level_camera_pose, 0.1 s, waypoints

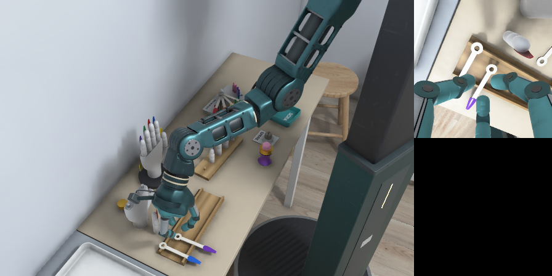R -80 910 630, 1 100 0, 46 -1 89, 24, tips 0 -20 153, 18 10 153, -18 10 152. Base. Camera 997, 0 69 72, 100 0 0
R480727408501600500546499589024t500500500i500500500m500500500 B500500500

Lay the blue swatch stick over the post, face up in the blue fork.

R479730405500600500546500589023m501500500
